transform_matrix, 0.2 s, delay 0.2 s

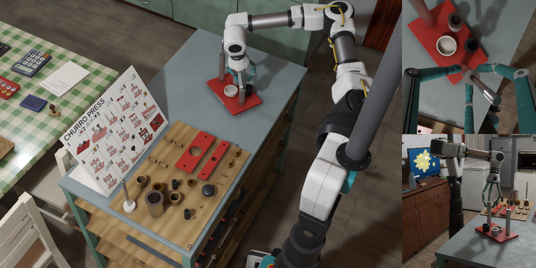R 484 -447 154, -4 -30 -95, -100 7 2, 32, tips 0 -23 199, 20 11 199, -18 11 199. Base. Camera -22 767 1461, 31 -54 -78, -87 -50 0
matrix: -0.060 -0.997 -0.040 0.484 -0.952 0.069 -0.297 -0.447 0.299 0.020 -0.954 0.154; gripper: 0.032; thumb: 0.000 -0.023 0.199; index: 0.020 0.011 0.199; middle: -0.018 0.011 0.199
base: 0.000 0.000 0.000

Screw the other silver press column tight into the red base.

matrix: -0.066 -0.998 -0.002 0.484 -0.998 0.066 -0.004 -0.448 0.004 0.001 -1.000 0.173; gripper: 0.037; thumb: 0.000 -0.025 0.199; index: 0.022 0.012 0.199; middle: -0.021 0.012 0.200
